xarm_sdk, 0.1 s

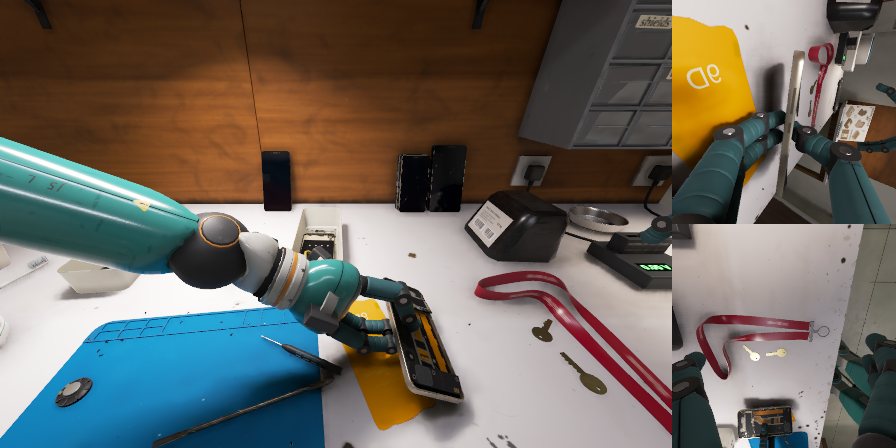R 352 -375 894, 0 0 -100, -100 -5 0, 126, tips 0 -90 137, 12 88 138, -12 88 138. L 406 -86 791, 5 -85 -52, 1 -52 85, 0, tips 0 9 145, 12 -5 147, -12 -7 147. Base. Head -1 29. Camera 199 -1 1047, 88 -1 -48, -1 -100 0
right.set_servo_cartesian([352.5, -375.1, 893.7, -180.0, 0.1, -87.3])
right.set_gripper_position(850)
right.move_thumb(0.0, -89.6, 136.7)
right.move_index(11.5, 87.9, 138.1)
right.move_middle(-11.5, 88.1, 137.8)
left.set_servo_cartesian([405.7, -86.5, 791.2, 121.4, -0.8, 2.6])
left.set_gripper_position(0)
left.move_thumb(0.0, 9.3, 145.0)
left.move_index(11.5, -5.2, 146.6)
left.move_middle(-11.5, -6.9, 146.7)
base.move(0.0, 0.0, 0.0)
head.move(-0.6, 28.5)

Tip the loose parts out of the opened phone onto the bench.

right.set_servo_cartesian([352.3, -375.1, 893.6, -180.0, 0.1, -87.3])
right.move_thumb(0.0, -89.5, 136.8)
right.move_index(11.5, 88.0, 138.0)
right.move_middle(-11.5, 87.9, 138.3)
left.set_servo_cartesian([405.6, -89.0, 791.5, 126.0, -0.6, 2.5])
left.set_gripper_position(1)
left.move_thumb(0.0, -0.1, 141.0)
left.move_index(11.5, 4.2, 142.5)
left.move_middle(-11.5, -0.3, 144.1)
base.move(0.0, -0.2, 0.0)
head.move(-0.6, 28.3)
